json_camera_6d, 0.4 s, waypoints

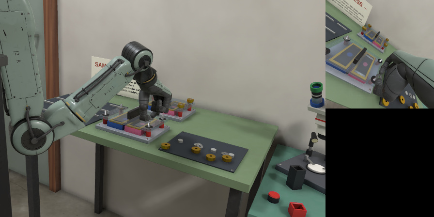R -39 39 1042, -7 95 32, 53 -24 82, 7, tips 23 36 129, 24 73 131, 8 53 78, -13 50 69. Camera 431, 8 -95 -31
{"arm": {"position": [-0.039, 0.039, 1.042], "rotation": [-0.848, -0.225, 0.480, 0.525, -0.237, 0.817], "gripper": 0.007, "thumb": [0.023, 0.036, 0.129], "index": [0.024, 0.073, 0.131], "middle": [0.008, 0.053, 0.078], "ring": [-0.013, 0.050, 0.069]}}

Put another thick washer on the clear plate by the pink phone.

{"arm": {"position": [-0.042, 0.043, 1.045], "rotation": [-0.849, -0.230, 0.476, 0.523, -0.237, 0.818], "gripper": 0.000, "thumb": [0.023, 0.039, 0.127], "index": [0.025, 0.069, 0.129], "middle": [0.008, 0.052, 0.079], "ring": [-0.013, 0.050, 0.069]}}
